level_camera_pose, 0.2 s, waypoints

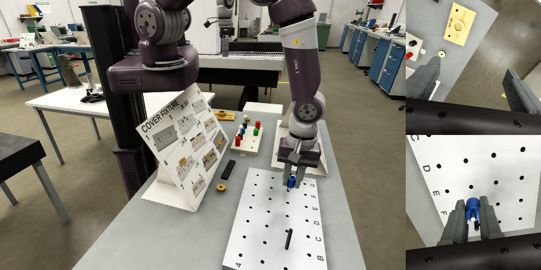R 230 422 466, -2 100 1, -94 -2 33, 21. L 101 187 1170, -1 100 0, -1 0 100, 94. Base. Camera 521, -2 49 87, 100 4 0
R558605367498600501406498533021 L525547542499600500499500600094 B500500500

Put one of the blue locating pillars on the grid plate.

R558612366499600500406499534000 L525547543
